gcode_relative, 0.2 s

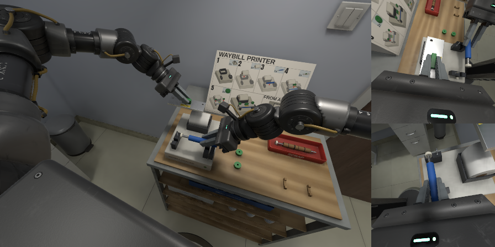R 445 116 145, -10 70 -71, 99 13 0, 19. L 563 245 194, 9 -73 -67, -99 -12 0, 12. Base. Camera 121 35 604, 60 29 -75, 44 -90 0

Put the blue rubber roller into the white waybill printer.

T1 G91 G1 X-3.2 Y31.3 Z-8.9 A0.0 B0.0 C0.0 S0.0
T2 G91 G1 X0.0 Y0.0 Z0.0 A0.0 B0.0 C0.0 S0.0
